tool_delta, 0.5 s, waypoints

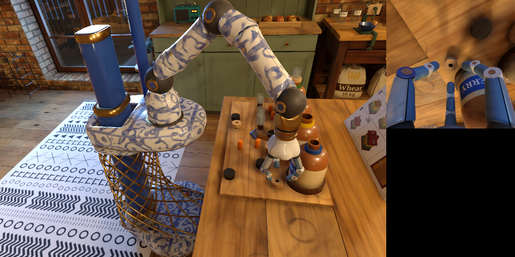R 222 580 549, 0 100 1, 91 -1 41, 51, tips 0 -34 146, 29 17 146, -29 17 146. Base. Camera 657, -4 58 81, 100 8 0

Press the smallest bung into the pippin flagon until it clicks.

R500499516500499500501i499500500m500500500 B500500500
